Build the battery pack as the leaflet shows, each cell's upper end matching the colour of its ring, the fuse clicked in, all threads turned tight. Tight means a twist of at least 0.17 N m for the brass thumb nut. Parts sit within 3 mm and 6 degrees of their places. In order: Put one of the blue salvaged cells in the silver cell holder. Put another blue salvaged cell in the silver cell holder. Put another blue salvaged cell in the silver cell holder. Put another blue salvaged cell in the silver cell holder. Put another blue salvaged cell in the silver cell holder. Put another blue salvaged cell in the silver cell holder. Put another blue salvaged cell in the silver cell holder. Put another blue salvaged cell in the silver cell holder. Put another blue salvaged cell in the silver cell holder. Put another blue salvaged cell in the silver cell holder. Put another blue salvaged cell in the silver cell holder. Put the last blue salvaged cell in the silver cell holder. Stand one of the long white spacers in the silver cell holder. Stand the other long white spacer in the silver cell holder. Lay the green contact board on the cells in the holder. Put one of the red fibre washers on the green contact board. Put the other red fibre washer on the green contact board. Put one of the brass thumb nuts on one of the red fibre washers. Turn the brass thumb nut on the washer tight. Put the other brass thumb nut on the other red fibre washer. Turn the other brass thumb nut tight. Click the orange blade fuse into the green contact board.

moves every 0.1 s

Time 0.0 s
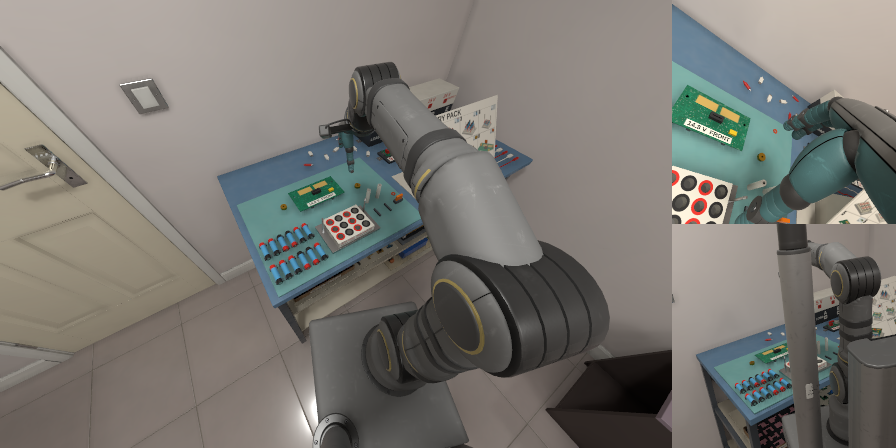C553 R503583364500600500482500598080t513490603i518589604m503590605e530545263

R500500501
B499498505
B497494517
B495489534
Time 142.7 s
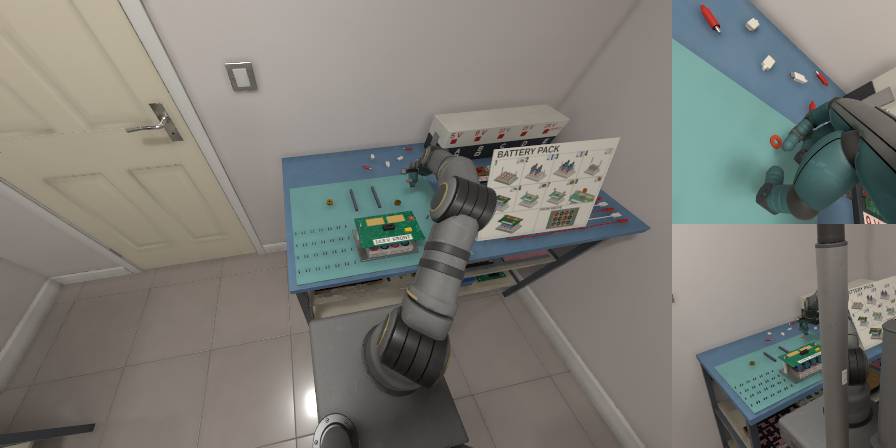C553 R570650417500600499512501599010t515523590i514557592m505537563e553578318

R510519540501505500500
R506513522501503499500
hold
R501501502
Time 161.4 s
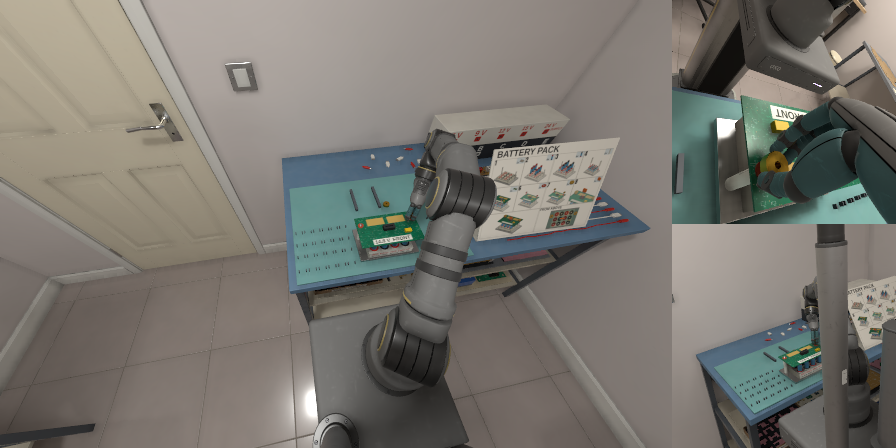C553 R557635360502600499447500415018t513523605i518554605m503554605e548567312

R499502500501547501500e505490487
R499500500500562501500
R499500500500567501500t501513497i500492498m501497499
R499500500500567500500t502514496m501496499
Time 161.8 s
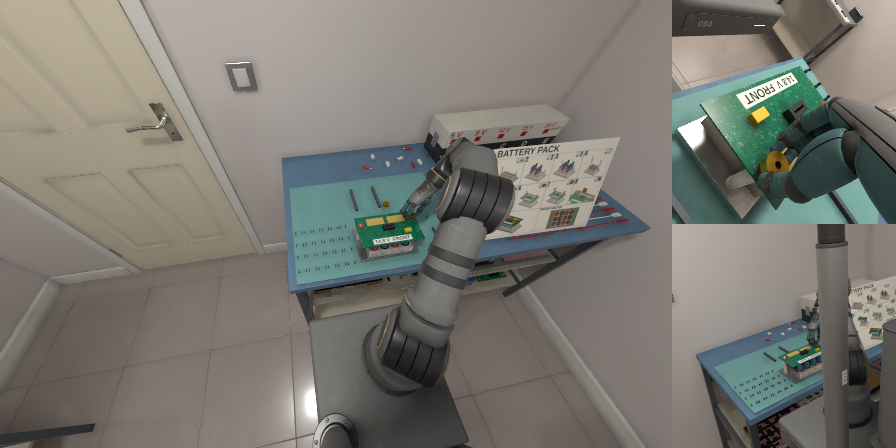C553 R557636360501600499405501470018t512523605i518554605m503554605e549562306

R499500500500567500500t502515496i499491498
R499500500500567501500i499491497
R499500500500567501500
R499500500500567500500
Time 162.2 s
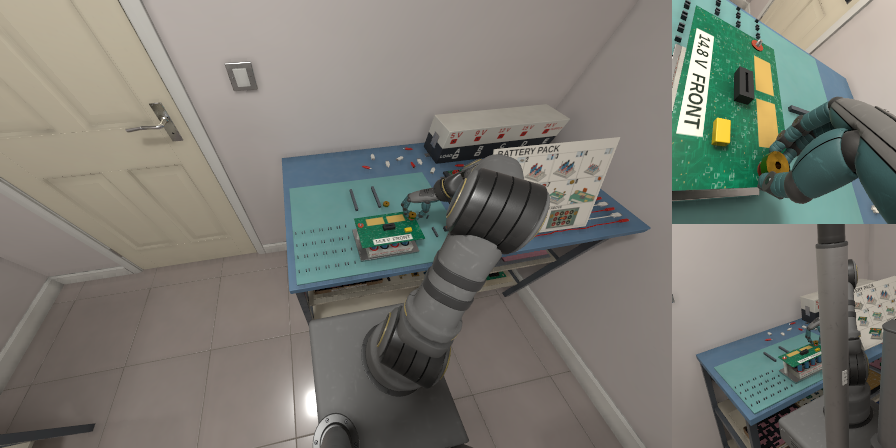C553 R557636361499600499416500554017t512523605i518553605m504554605e544551292

R500500500500566500500
R500500500501560500500
R500501500501554500500t504514496m500495498
R500501500500546499500
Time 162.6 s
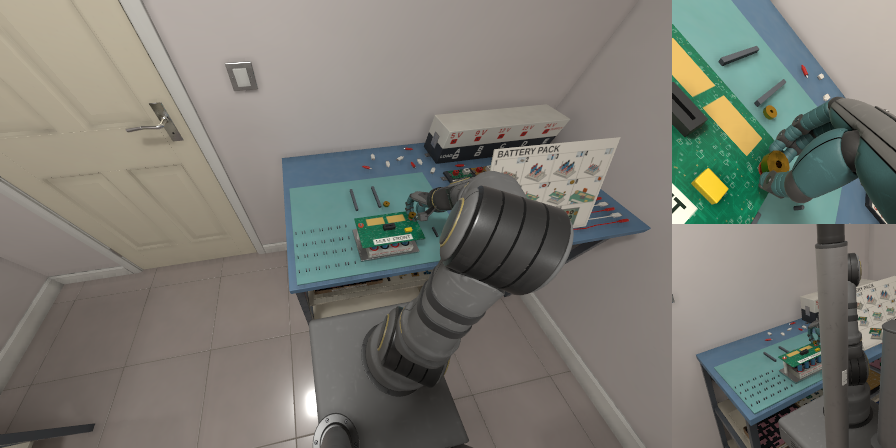C553 R557636361499600500481500598017t512525604i518554605m504555606e536546278

R500500500500536499500
R500500501500527500500
R500501501500522500500
R500501501499520500500
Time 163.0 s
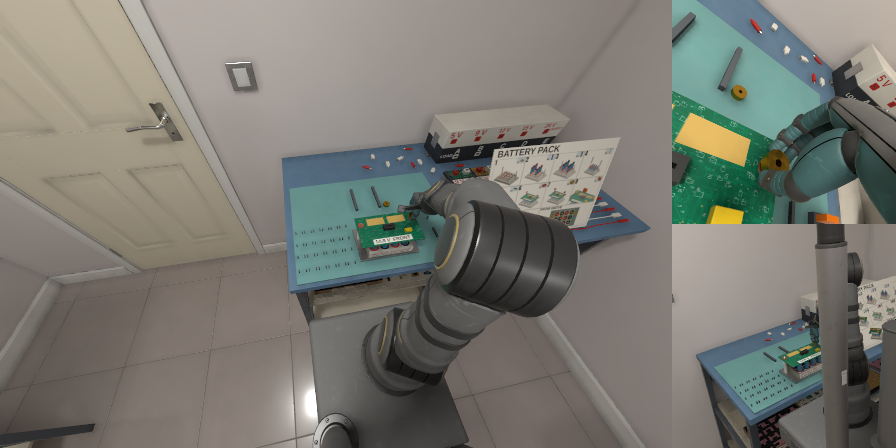C553 R557636361498600501522500598017t513525604i518555605m503555605e533545273

R500500501499520499500
R499500501499521500500
R500501501500525500500
R500501501500528499500
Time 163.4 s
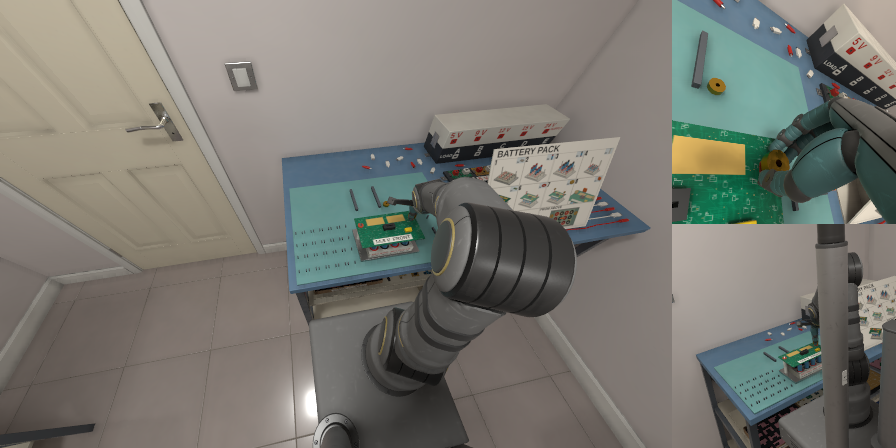C553 R557636361498600501548501587017t513525604i518555605m503555605e532545273

R501500501500531499500
R501500501500533499500
R501500501499542499500
R502500501499554499500
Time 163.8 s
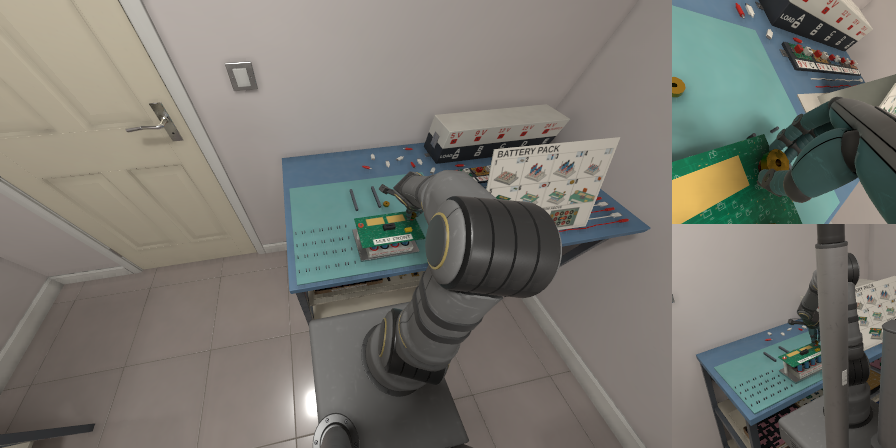C553 R557636361499600501581500558017t514525604i518555605m503554605e532546278

R502500501499564500500
R502500501500567500500
R501500501500567500500
R501500500500567499500
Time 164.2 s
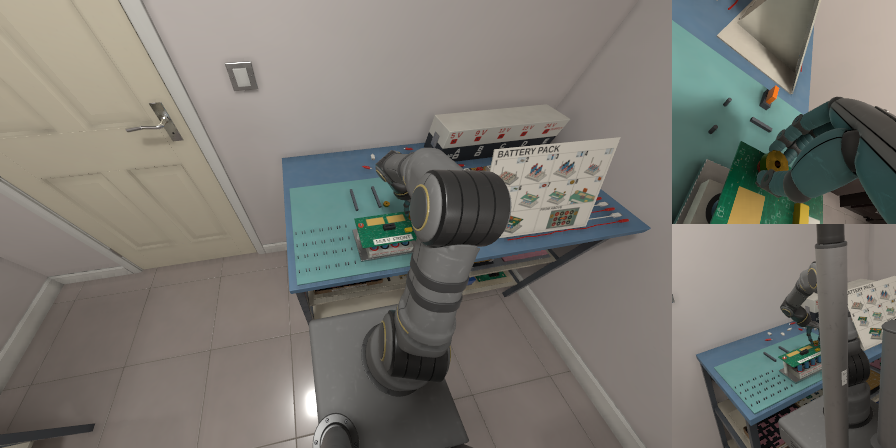C553 R557636361500600502598501478017t514524605i518554605m503554605e532551295

R501501500500567500500
R501501500500567500500
R501500499500567500500
R501500499500565500500
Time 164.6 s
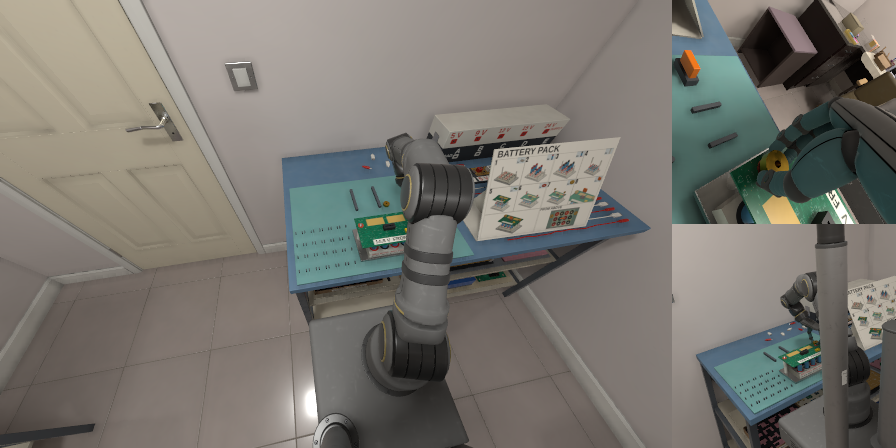C553 R557636361502600501546500411017t514524605i518554605m503554605e534561310

R501500499500547500500
R500500500500524501500
hold
hold
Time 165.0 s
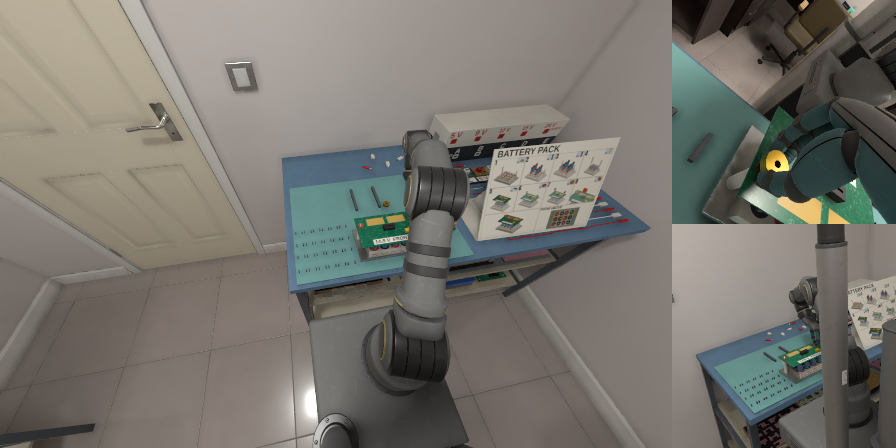C553 R557636361501600500505500400017t514524605i518554605m503553605e537566314

Rt500510497i499493498m500497499
Rt500506498i499496499m500498499
R500500500500501500500t500501500i500499500m500499500
Rt500499500i500501500m500501500
R500500500500500500500t500499500i500501500m500502500
R500500500500490500500t500499500i500502500m500503500e501497498
